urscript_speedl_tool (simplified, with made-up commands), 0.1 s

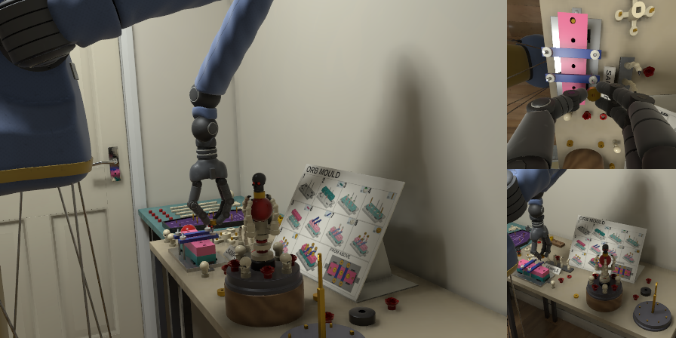R -141 375 1545, 2 100 1, 93 -2 37, 13, tips 0 -18 176, 15 17 178, -15 18 178. Base. Camera 505, -1 15 99, 100 5 0

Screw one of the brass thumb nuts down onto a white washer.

speedl(in_tool([0.044, 0.002, 0.018, 0.00, 0.00, 0.00]), a=5)
rq_move(255)
set_thumb([0.000, 0.000, 0.000])
set_index([0.000, 0.000, 0.000])
set_middle([0.000, 0.000, 0.000])
set_base([0.000, 0.000, 0.00])
